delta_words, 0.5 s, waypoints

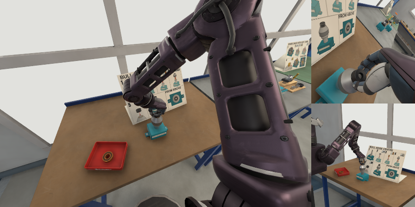R 5 368 333, 0 100 0, 86 0 51, 24, tips 13 21 104, 20 57 106, 5 56 105, -8 35 48, -18 35 43. Base. Camera 526, 0 67 74, 100 0 0

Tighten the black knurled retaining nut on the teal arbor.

R left 1 up 1 cw 18 close 15t501511497i499492498m500492497r500500500l500500500 B500500500
